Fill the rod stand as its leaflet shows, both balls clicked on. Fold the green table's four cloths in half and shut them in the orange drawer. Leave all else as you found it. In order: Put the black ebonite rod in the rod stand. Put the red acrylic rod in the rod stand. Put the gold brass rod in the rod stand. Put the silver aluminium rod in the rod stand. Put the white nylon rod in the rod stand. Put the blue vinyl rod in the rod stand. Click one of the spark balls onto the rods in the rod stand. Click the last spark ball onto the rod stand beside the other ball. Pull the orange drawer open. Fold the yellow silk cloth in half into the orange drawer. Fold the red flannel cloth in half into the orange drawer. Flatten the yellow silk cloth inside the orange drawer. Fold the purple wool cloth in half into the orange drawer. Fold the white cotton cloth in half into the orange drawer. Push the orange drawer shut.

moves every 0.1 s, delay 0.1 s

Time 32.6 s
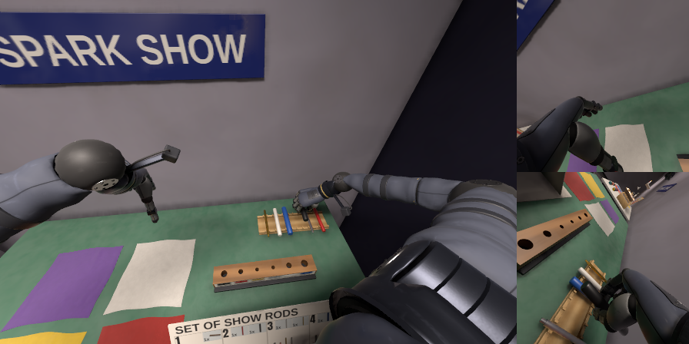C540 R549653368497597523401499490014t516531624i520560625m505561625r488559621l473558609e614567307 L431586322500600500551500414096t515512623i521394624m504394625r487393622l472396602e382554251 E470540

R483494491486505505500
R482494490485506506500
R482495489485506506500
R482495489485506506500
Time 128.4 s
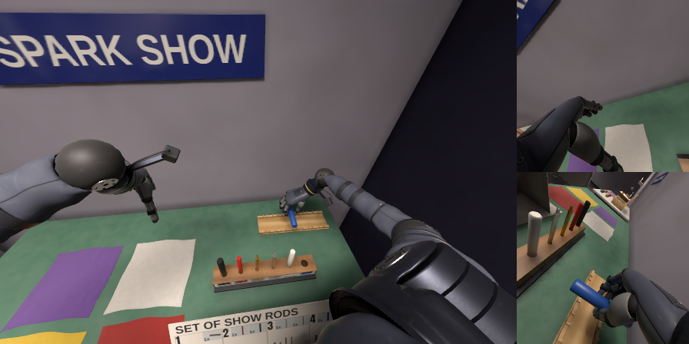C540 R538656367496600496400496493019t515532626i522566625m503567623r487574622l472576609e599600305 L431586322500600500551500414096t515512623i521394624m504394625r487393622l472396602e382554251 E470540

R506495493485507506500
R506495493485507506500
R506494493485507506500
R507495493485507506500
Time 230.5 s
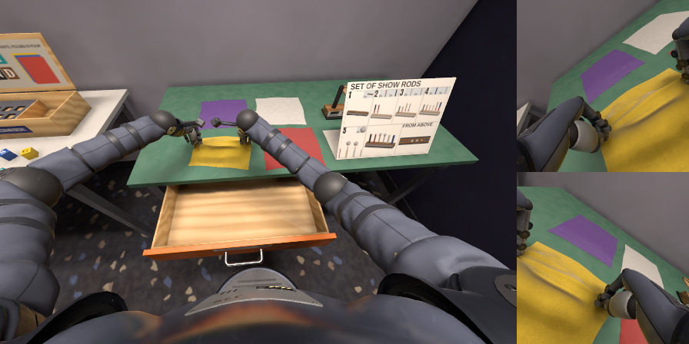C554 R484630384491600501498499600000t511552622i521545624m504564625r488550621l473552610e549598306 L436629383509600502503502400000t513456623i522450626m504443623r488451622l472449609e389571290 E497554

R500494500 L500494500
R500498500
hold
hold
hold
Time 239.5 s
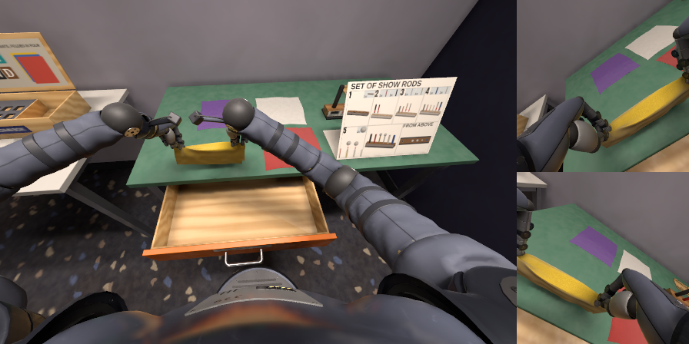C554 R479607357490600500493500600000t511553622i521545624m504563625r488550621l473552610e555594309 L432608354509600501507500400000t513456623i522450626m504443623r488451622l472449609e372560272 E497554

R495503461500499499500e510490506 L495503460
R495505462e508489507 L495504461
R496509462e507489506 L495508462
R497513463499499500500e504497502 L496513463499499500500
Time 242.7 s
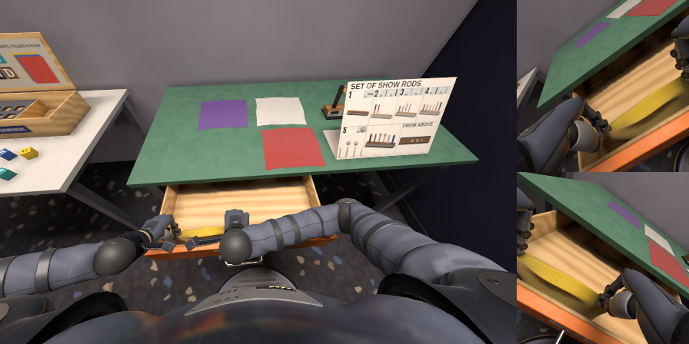C554 R478649296491600497491503600000t511553621i521545624m504563625r488550621l473552610e562611294 L430649292509600498508497400000t513456623i522450626m504443623r488451622l472449609e363561238 E497554

hold
hold
hold
hold
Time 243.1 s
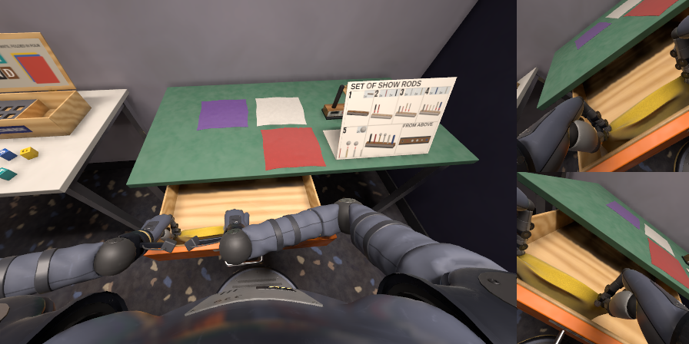C554 R478649296491600497491503600000t511553621i521545624m504563625r488550621l473552610e562611294 L430649292509600498508497400000t513456623i522450626m504443623r488451622l472449609e363561238 E497554

hold
hold
hold
hold
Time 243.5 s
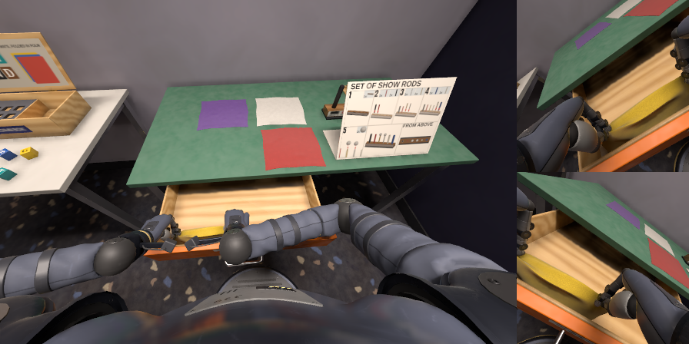C554 R478649296491600497491503600000t511554621i521545624m504563625r488550621l473552610e562611294 L430649292509600498508497400000t513456623i522450626m504443623r488451622l472449609e363561238 E497554

hold
hold
hold
hold
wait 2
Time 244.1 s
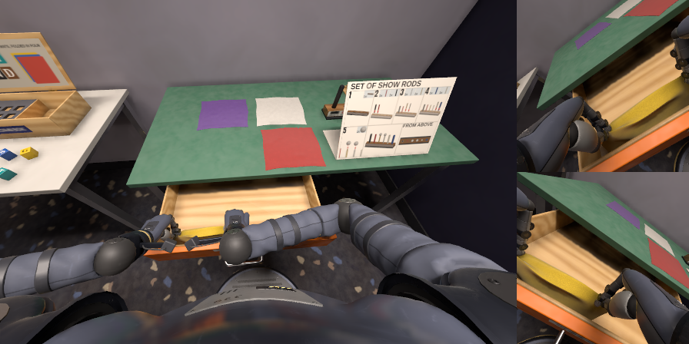C554 R478649296491600497491503600000t511554621i521545624m504563625r488550621l473552610e562611294 L430649292509600498508497400000t513456623i522450626m504443623r488451622l472449609e363561238 E497554

hold
hold
hold
hold
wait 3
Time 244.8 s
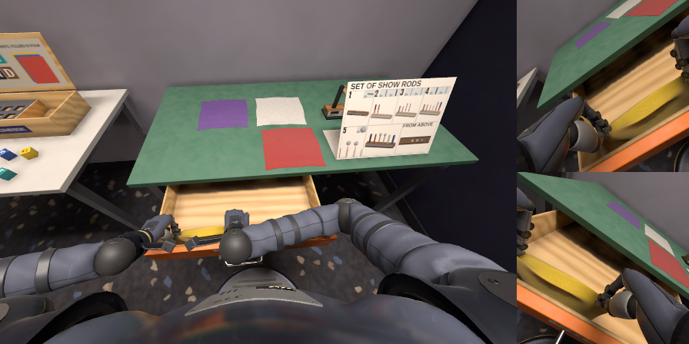C554 R478649296491600497491503600000t511554621i521545624m504563625r488550621l473552610e562611294 L430649292509600498508497400000t513456623i522450626m504443623r488451622l472449609e363561238 E497554

hold
hold
hold
hold
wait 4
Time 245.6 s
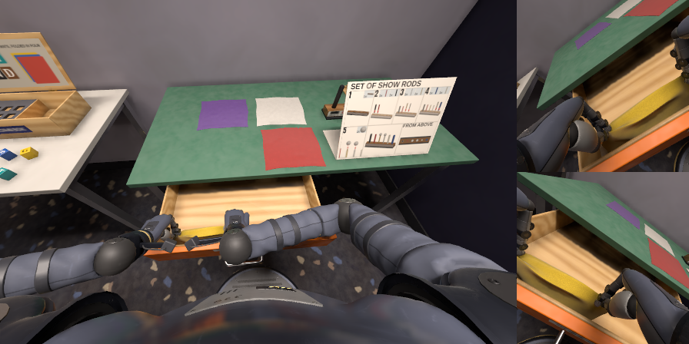C554 R478649296491600497491503600000t511554621i521545624m504563625r488550621l473552610e562611294 L430649292509600498508497400000t513456623i522450626m504443623r488451622l472449609e363561238 E497554

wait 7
R500504506499500500500 L499504506499500500500
R499509512498500499500 L499509512498500500500
R499514518497500499500 L499514518497500500500
R499517521496499500500 L498517521496500500500
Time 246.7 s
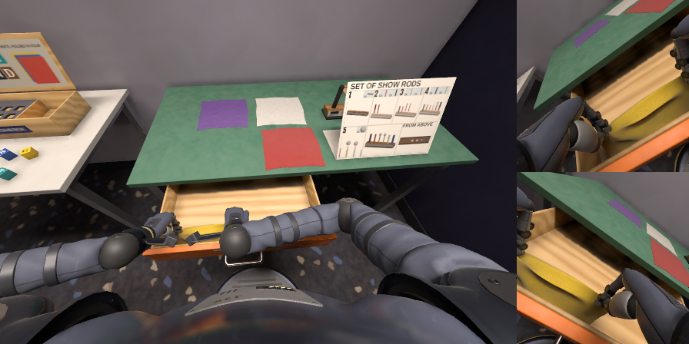C554 R477651299492600495491505599000t511554621i521545624m504563625r488550621l473552610e562611294 L430652295510599496508495400000t513456623i522450626m504443623r488451622l472449609e363563240 E497554

R499518523496499500500 L498517523496500500500
R499518524496500500500 L498517523496500500500
R499517524496500500500e501495505 L498517523496500500500
R498517523496500500500e500495506 L498517524496501499500t505478489
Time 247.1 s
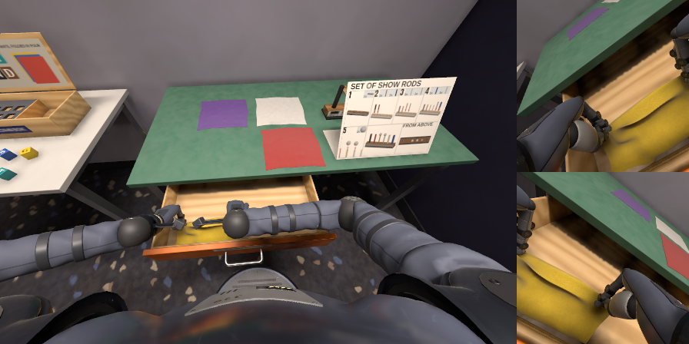C554 R477659309492599488490511599000t511554621i521545624m504564626r488550621l473552610e564610295 L429659305510599490508489401000t513456622i522450626m504443623r488451622l472449609e365568247 E497554

R498517524496500500500e498496504 L498517524497501500500m500503499e507508521
R498517523497500500500e497497503 L498517523497500500500
R499515522497499500500 L499516522497500500500
R499514520497500500500 L499514519497500500500
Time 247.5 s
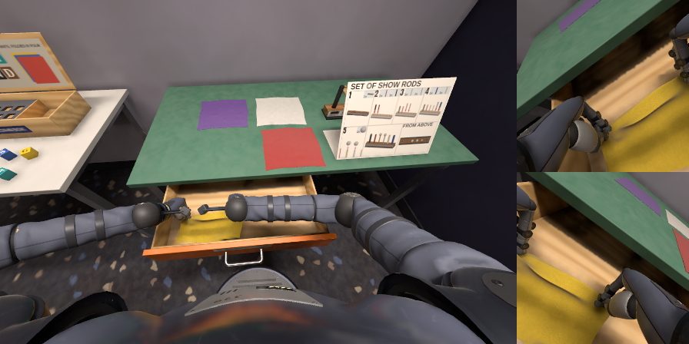C554 R476667318493598483490516598000t511554621i521545624m504564626r488550621l473552610e563608297 L428667314510598484507483402000t513456622i522450626m504443623r488451622l472449609e369572256 E497554

R499511517498500500500 L499511516498500500500
R499508512499500500500 L499508512499500500500
R500504506 L499504506
hold
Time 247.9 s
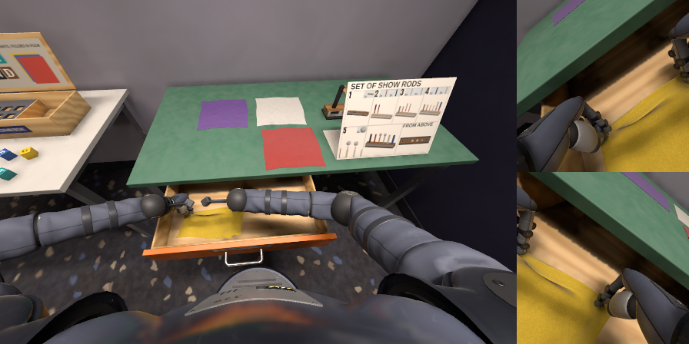C554 R475671325493598480490520598000t511554621i521545624m504564626r488550621l473552610e561608298 L428671321511598481507480402000t513456622i522450626m504443623r488451622l472449609e372575262 E497554

L500500500500500500500
hold
hold
Rt507518491i498488494 Lt505479490
Rt506504497i500499499m500499498r499509502l498508501 Lt504491496i498506497m500495501r499492502l498492502
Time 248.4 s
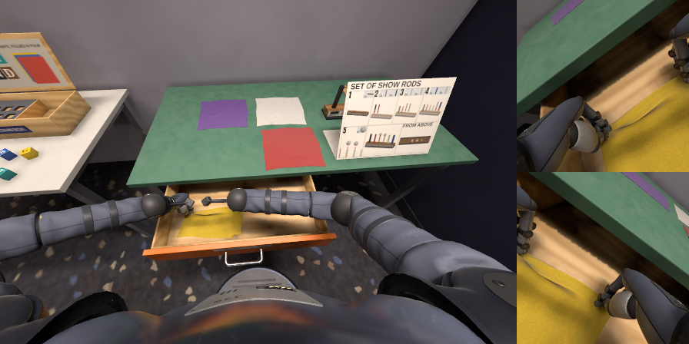C554 R475671325493598480490519598000t511554621i521545624m504564626r488550621l473552610e561608298 L428671321511598481506480402000t513456622i522450626m504443623r488451622l472449609e372576262 E497554

Rt504483503i502523504m500511500r499522502l498520502 Lt502516502i500484502m500482503r499481502l497479502
R500500500t501459504i501538503m500515500r499531501l499527501 Lt502532502i500473500m500477502r499469501l500470500
Rt502460504i500533502m500515500r501522499l502524498 Lt503536502i499471500m500483501r501478499l502476499
Rt502471501i498520498m500512500l502515498 Lt501522500i499484498m500488499l502486498
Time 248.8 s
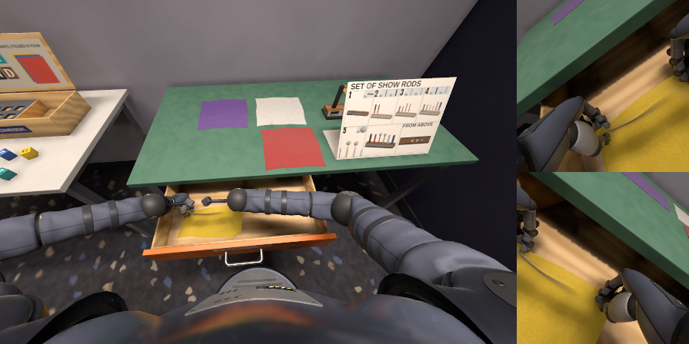C554 R476671325493598480490519598015t513538624i523564627m504573626r486571623l471571612e561608298 L428671321511598481506480402023t515469624i522436627m504427626r486432624l469429612e372576262 E497554

Ri498511498m500508500r501506499l501508498 Lt500508500i499491499m500494500r501492498l502493498
Ri499507499m500503500 Lr500494499
Ri500502500
hold
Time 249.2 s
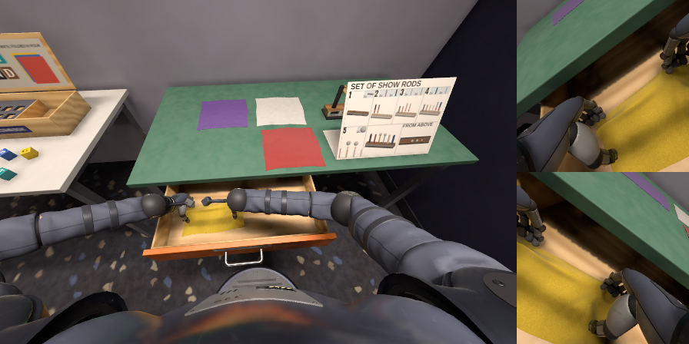C554 R476671325493598480490519598061t515510625i520585625m504586625r488584622l473587609e561608298 L428671321511598481507480402060t515491625i521417625m504416625r488416622l472413609e372576262 E497554

hold
Ri500499500
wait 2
R500498500 L500498500
R500489499502500500500 L500489499502500500500
R500478498504500500500 L500478498504500501500
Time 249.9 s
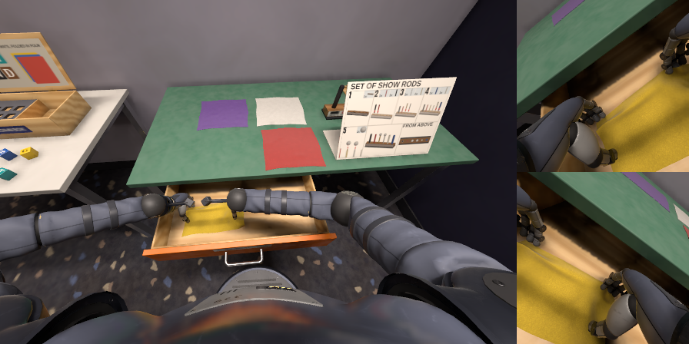C554 R475670325493598480490519598061t515509625i521584625m504585625r488585622l472587609e561608298 L428671321511598481506481402060t515491625i521416626m504416625r487415622l473413609e372576262 E497554

R502468498506500500500 L501468497506500501500
R504461498507501501500e507490509 L503461498507499501500
R507459500506501501500e509487511 L506459500506499500500
R509459503505500500500e510487510 L510459503505500500500
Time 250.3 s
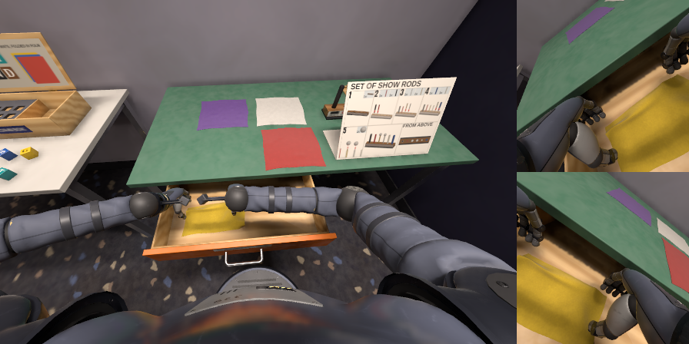C554 R476656324491599489491510599061t515509625i521584625m504585625r488585622l472587609e564605300 L429656320510599491508490401060t515491625i521416626m504416625r487415622l473413609e368571257 E497554

R512460505504500500500e511487509 L512460505504500500500
R514461505504501500500e512486509 L514461505504499500500
R514464505504501500500e511486509 L514463505504499500500
R512467505503500500500e510487508 L513466505503500501500
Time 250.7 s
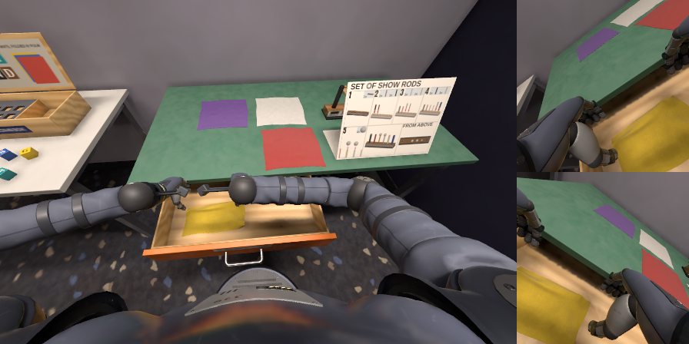C554 R482639326491600496491503600061t515509625i521584625m504585625r488585622l472587609e569599304 L434639322510599497508497400060t515491625i521416626m504416625r487415622l473413609e367566256 E497554

R510473504502500500500e507489507 L510473504502500501500
R507480503502500500500 L507481503502500500500
R503490502 L504490502
L501496501
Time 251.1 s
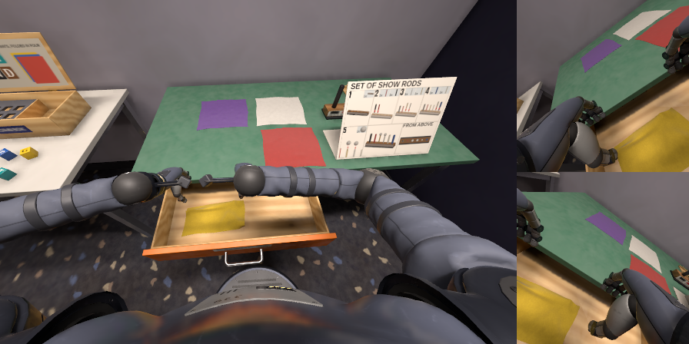C554 R485628328491600500491499600061t515509625i521584625m504585625r488585622l472587609e572595307 L438629324509600501508500400060t515491625i521416626m504416625r487415622l473413609e367564258 E497554

hold
R500500500
R502500501t500499500i500501500r500501500l500501500 L502500501t500501500i500498500m500499500r500499500l500499500
R509499506 L509499506
R518498513 L518499513i500499500
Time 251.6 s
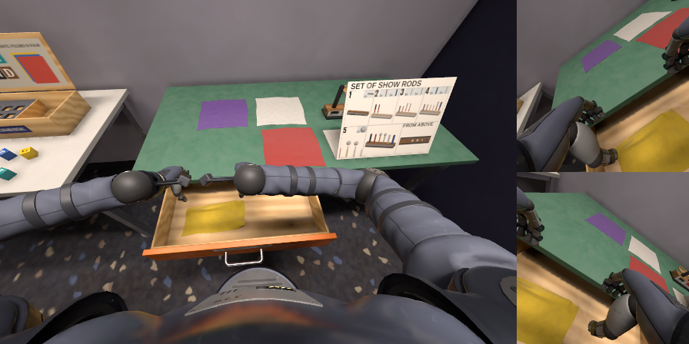C554 R486628328491600500491500600061t515509625i521584625m504585625r488585622l472588609e572594307 L438628324509600501508500400060t515491625i521416626m504415625r487415622l473412609e367564258 E497554

R528498521 L528498521e517509535
R534498525 L534498525e523509542
R537498527 L537497527
R536498526 L536497526
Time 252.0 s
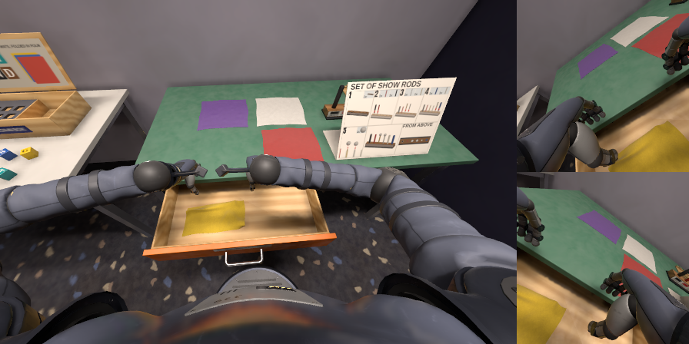C554 R496628336491600500491500600062t515509625i521585625m504585625r488585622l472588609e583591306 L449628332509600501508500400062t515492625i521415626m504415625r487414622l473412609e374568271 E497554

R536497526 L536497526
R536497526e529485492 L536497526
R536497527 L536497527
R536497527 L536497527e534502530
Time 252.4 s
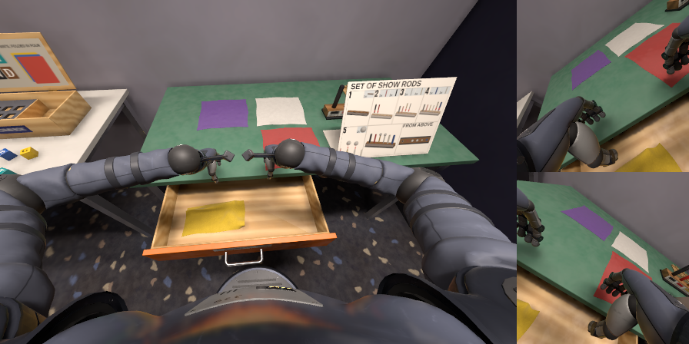C554 R511626348491600499491500600062t515509625i521585625m504585625r488585622l472588609e597586302 L464627344509600501508500400062t515492625i521415626m504415625r487414622l473412609e387572288 E497554

R536497526500501500500 L536498526
R536497526 L536497526
R536498526 L536497526
R535498527 L535498526
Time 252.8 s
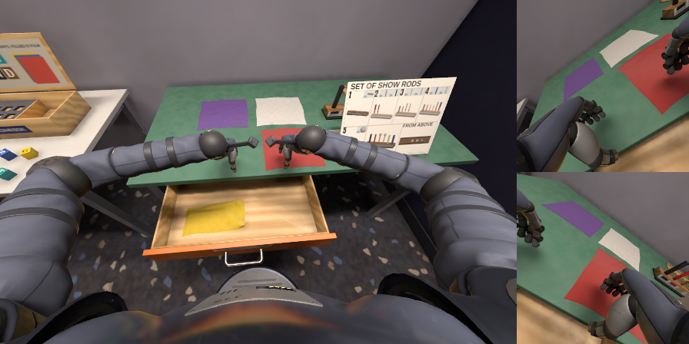C554 R527625359491600499492500600062t515509625i521585625m504585625r488585622l472588609e606581298 L479626355509600501508500400062t515492625i521415626m504415625r487414622l473412609e402573300 E497554

R534500527 L534501527e537499518
R534503528 L534503528e538498516
R533506530 L533505529
R532508530501500500500 L532508530
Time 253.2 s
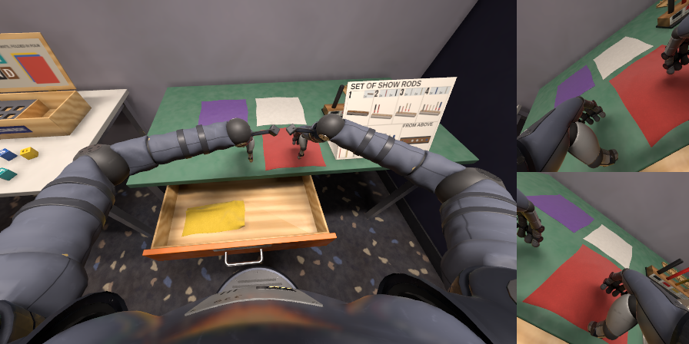C554 R542626371491600499492500600062t515509625i521585625m504585625r488585622l472588609e611578295 L494626367509600501508500400062t515492625i521415626m504415625r487414622l473412609e418573308 E497554

R531509530 L531509530
R531510529 L530511529
R527514527e496499504 L527514527502500500500
R521518523e494501505 L522518523
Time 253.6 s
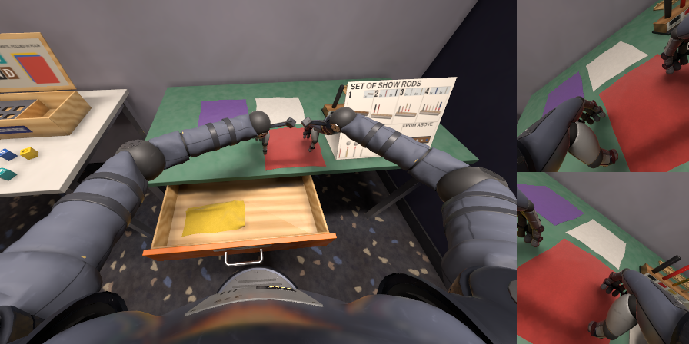C554 R555630384491600500492500600062t515509625i521585625m504585625r488585622l472588609e611577296 L508630380509600500508500400062t515492625i521415626m504415625r487414622l473412609e437574311 E497554

R512519515501500500500 L513520516
R506518508 L505519508
R501511503 L500512503
hold
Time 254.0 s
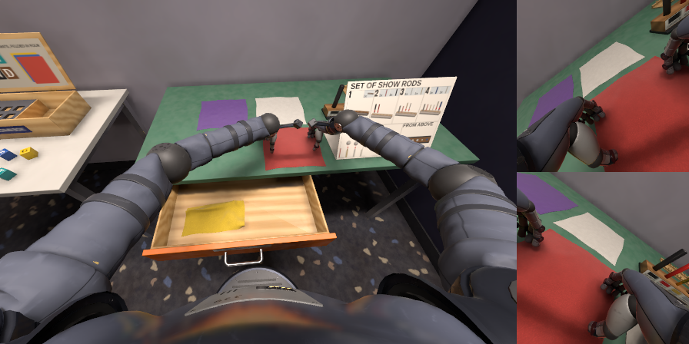C554 R561637391491600500492499600062t515509625i521585625m504585625r488586622l472588609e608578297 L514637387508600501508501400062t515492625i521415626m504415625r487414622l473412609e449577311 E497554

hold
hold
R500503500 L500503501
R500505501 L499505502
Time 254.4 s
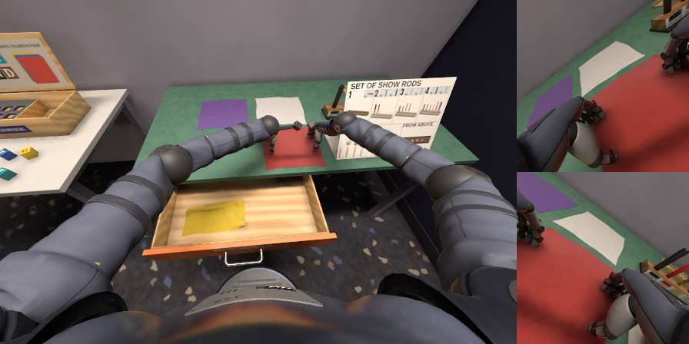C554 R561638392491600500492499600062t515509625i521585625m504585625r488586622l472588609e607579298 L514638388509600502508501400062t515492625i521415626m504415625r487414622l473412609e450577311 E497554

R500506501500501500500 L499506502
R500506501 L499506502500501499500
R500504501
Rm500501500
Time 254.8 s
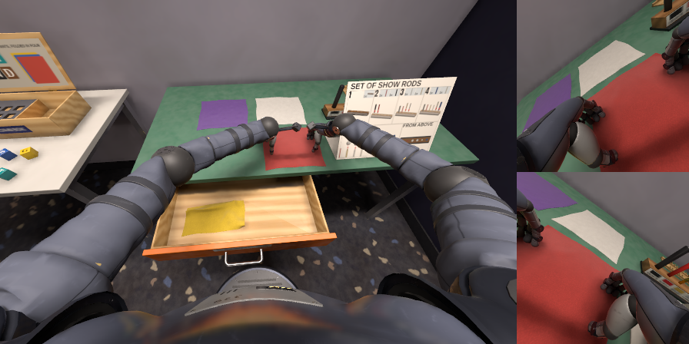C554 R561640392491600501493498600062t515508625i521585625m504585625r488586622l472588609e607580298 L514640389509600502508502400062t515492625i521415626m504415625r487414622l473412609e451578310 E497554

hold
hold
Rt500504499i500495500m500495500r500495500l500494500 Lt500496500i500505500m500505500r500505500l500506500
hold
Rt500505500i500495500r500495500l500494500 Li500505500r500505500l500505500
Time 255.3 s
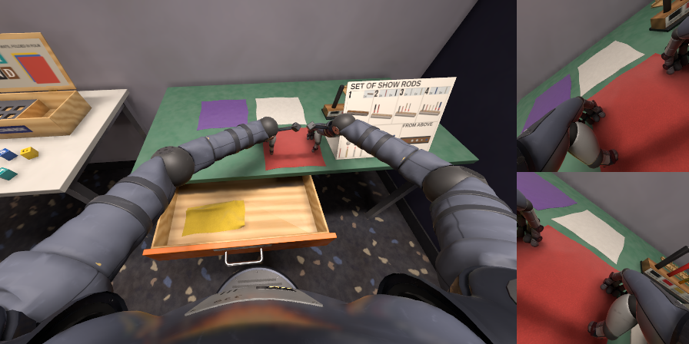C554 R562640393491600501493499600061t515508624i521584625m504584625r488584622l473586609e607580299 L514640389509600502507502400061t515492625i521416626m504416625r487415622l473414609e451578311 E497554

Rt500505500i500495500m500495500r500495500l500494500 Li500505500m500505500r500505500l500506500
Rt500505500i500495500r500495500l500494500 Li500505500r500505500l500506500
Ri500495500m500495500r500495500l500494500 Lt500495500i500505500m500505500r500505500l500506500
Rt500505500i500495500r500495500l500494500 Li500505500m500505500r500505500l500506500
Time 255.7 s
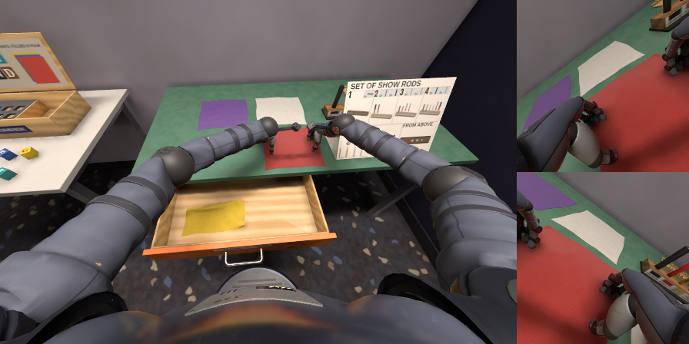C554 R561640393491600501493498600052t515513624i521577625m504582625r488577622l473578609e607580298 L514640389509600502507502400056t515491625i521423626m504418625r487422622l473422609e451578311 E497554

Rt500505500i500495500m500495500r500495500l500494500 Li500506500r500505500l500506500
Ri500495500r500494500l500495500 Lt500495500i500506500m500505500r500505500l500505500
Rt500505500i500495500m500495500r500494500l500495500 Lt500494500i500506500m500505500r500505500l500505500
Rt500505500i500495500m500495500r500494500l500495500 Lt500494500i500506500m500505500r500505500l500505500
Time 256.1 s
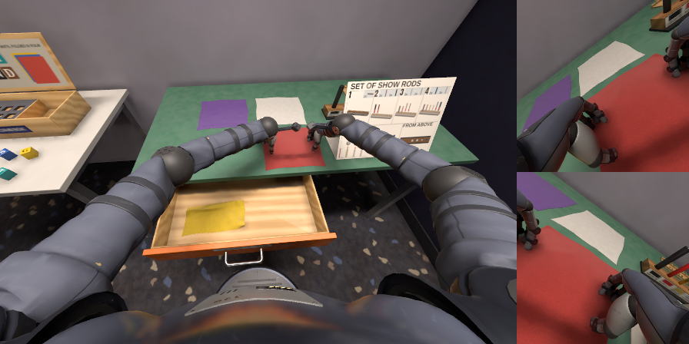C554 R561640393491600501493498600044t515516624i521571625m504580625r488571622l473570609e607580298 L514640389509600503507502400049t515489625i521430626m504419625r487429622l472430609e451578311 E497554

Rt500505500i500495500r500494500l500495500 Lt500494500i500506500m500501500r500505500l500505500
Rt500505500i500495500m500499500r500494500l500495500 Lt500493500i500506500r500505500l500505500
Rt500505500i500495500r500494500l500495500 Lt500493500i500506500r500505500l500505500
Rt500506500i500495500r500494500l500495500 Lt500492500i500506500r500505500l500505500
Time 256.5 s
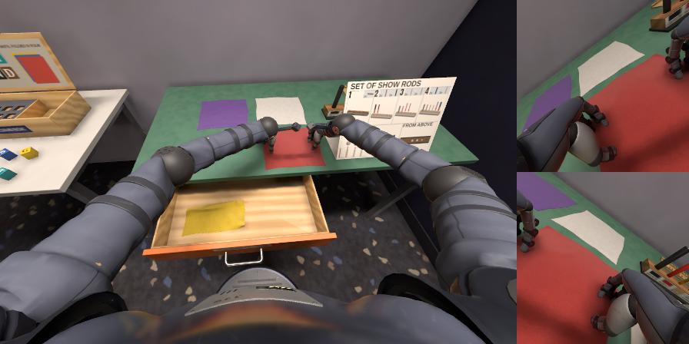C554 R561640393491600501493498600036t515520624i521564625m504579625r488563622l473564609e607580298 L514640389509600503507502400042t515486625i521438626m504419626r487435622l472436609e451578311 E497554

Rt500506500i500495500r500494500l500495500 Lt500492500i500506500m500501500r500505500l500505500
Rt500507500i500495500m500499500r500494500l500495500 Lt500496500i500506500r500505500l500505500
Rt500508500i500495500r500494500l500495500 Lt500497499i500507499r500505500l500505500
Rt500504499i500495500r500494499l500495500 Li500507499r500505500l500505500
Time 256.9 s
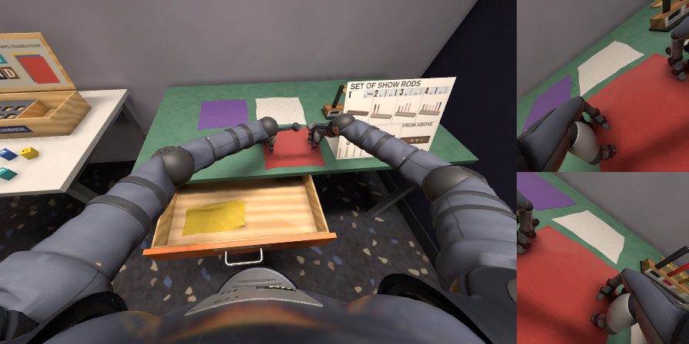C554 R561640393491600501493498600031t515523625i521558625m504580625r488555622l473558609e607580299 L514640389509600502507502400036t515483625i521445626m504419626r487442622l472442609e451578311 E497554

Ri500494500r500494499l500495500 Li500506499r500505500l501505500
Rt500503499i500494500l500495500 Lt500495500i500501500r500498500l500501500
Ri500494499r500497500l500496500 Lt501484498i499504498m501504500r500494500l500491500
Rt501508499m500499500r500511500l499505500 Lt502473494i499509496m501507499
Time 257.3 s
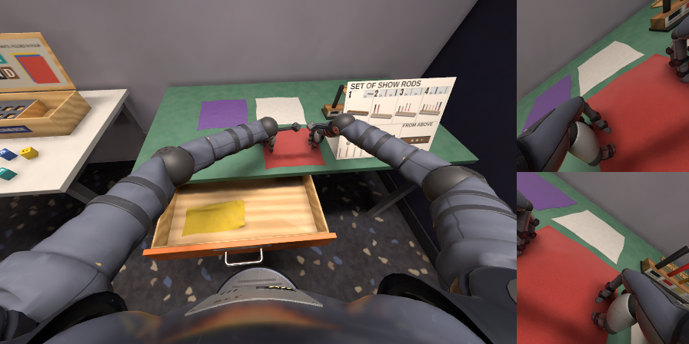C554 R561640393491600501493498600026t515525625i521552626m504579625r488548621l473551609e607580298 L514640389509600502507502400032t515482625i521452625m504419625r487446622l472448609e451578311 E497554

Rt502520495i499492496m500495499r500511500l500511500 Lt503468490i499514494m500511498r500498500l500495500
Rt503530490i499488494m500492498 Lt502477492i499510495m500511498r500502500l500501500
Rt502526490i499489495m500491499r500502500l500504500 Lm500509499r500504500l501503500
Lt501502502i502497501m500497501r500505500l501505500
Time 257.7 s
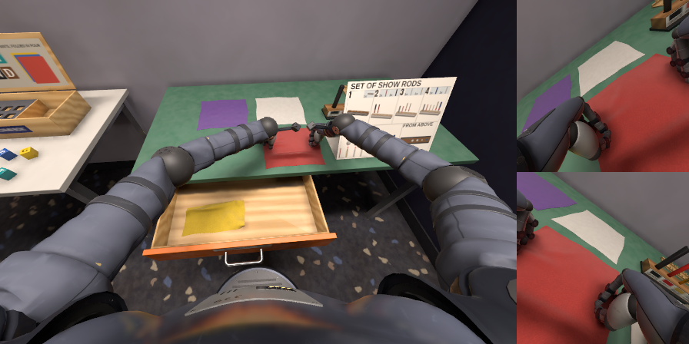C554 R561640393491600501493498600009t515537622i521546624m504576624r488558621l472559609e607580298 L514640389509600503507502400008t514465622i520457623m504426624r487442622l472440609e451578310 E497554

Ri498486493m500494499r500498500l500498500 Lt501501502r500506500l500505500
Rt504518492i497485492m500494499r500496500l500497500 Lt501500502r500506500l500505500
Rl500497500 Lt501497501r500506500l500505500
R500500500500500500500 L500500501500500500500t501497501r500505499l500505500
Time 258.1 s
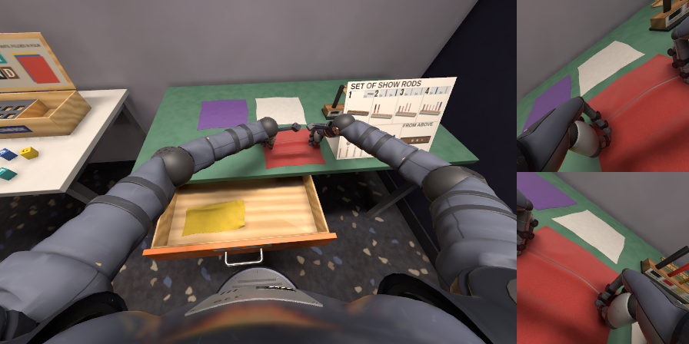C554 R561640393491600501493498600001t513542621i521547624m504570623r487556621l472558609e607580298 L514640389509600502507502400010t514464624i522453624m504425624r487448622l472446609e451578310 E497554

Rt506515494i497487494 L500501501t501496500
Rm500498500l500499500 Lt501494500
Rr500499500 Lt501493499
R500501501t506512495m500497500r500498500l500498500 Lt501492499i499498501
